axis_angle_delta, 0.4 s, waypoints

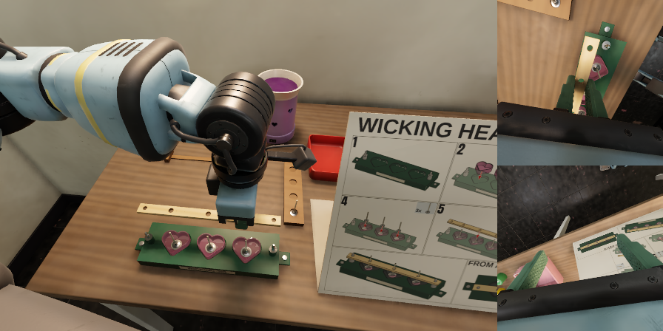R 301 -407 309, 0 0 -100, 0 100 0, 110. L 412 90 90, 2 0 -100, -98 -17 -2, 17. Base. Head 16 48. Camera 210 21 454, 64 18 -74, 27 -96 0

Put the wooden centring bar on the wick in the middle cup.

right position: 0.0 0.0 0.0
left position: -0.7 -0.5 -0.6; rotation: -0.23 0.97 -0.01 0.3; gripper: 0.0
base: 0.0 0.0 0.0
